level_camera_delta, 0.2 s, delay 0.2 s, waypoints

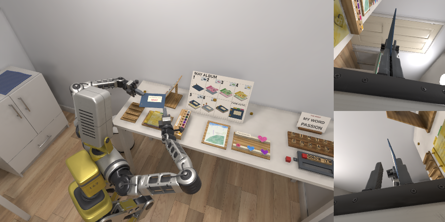R -28 858 854, -12 0 99, 0 100 0, 30. L -174 859 1026, 81 5 -59, -3 -99 -12, 2. Base. Camera 1079, -1 70 71, 100 2 0

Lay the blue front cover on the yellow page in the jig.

R501500510500501500500 L512499485487498503498 B500500500
